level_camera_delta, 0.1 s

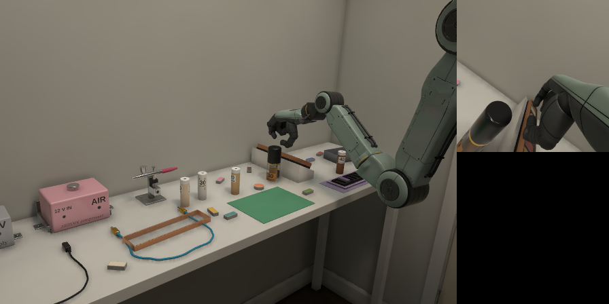R 191 380 1321, -18 94 30, -58 -35 73, 12, tips 22 34 129, 23 78 130, 8 53 89, -13 49 79. Base. Camera 1280, 1 31 95, 100 -3 0

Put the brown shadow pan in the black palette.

R463511509498470489499t500500500i500500500m500500500r500500500 B500500500
